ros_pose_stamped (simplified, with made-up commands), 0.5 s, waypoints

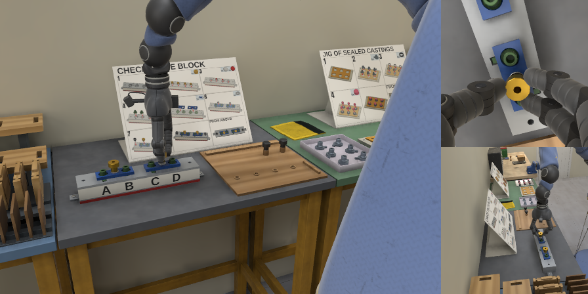R 736 4 94, 1 0 -100, 73 -68 1, 15, tips 0 -19 176, 15 19 178, -15 18 178. Camera -52 579 520, 65 -65 -39, -71 -70 0
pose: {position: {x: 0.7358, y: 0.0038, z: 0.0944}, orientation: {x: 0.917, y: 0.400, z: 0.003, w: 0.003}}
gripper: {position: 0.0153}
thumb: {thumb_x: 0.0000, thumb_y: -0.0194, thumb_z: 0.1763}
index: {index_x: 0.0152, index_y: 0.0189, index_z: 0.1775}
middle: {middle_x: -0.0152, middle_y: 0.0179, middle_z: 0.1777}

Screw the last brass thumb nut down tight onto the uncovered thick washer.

pose: {position: {x: 0.7371, y: 0.0044, z: 0.0939}, orientation: {x: 0.995, y: -0.101, z: 0.002, w: 0.004}}
gripper: {position: 0.0000}
thumb: {thumb_x: 0.0000, thumb_y: -0.0078, thumb_z: 0.1723}
index: {index_x: 0.0152, index_y: 0.0131, index_z: 0.1755}
middle: {middle_x: -0.0152, middle_y: 0.0113, middle_z: 0.1748}
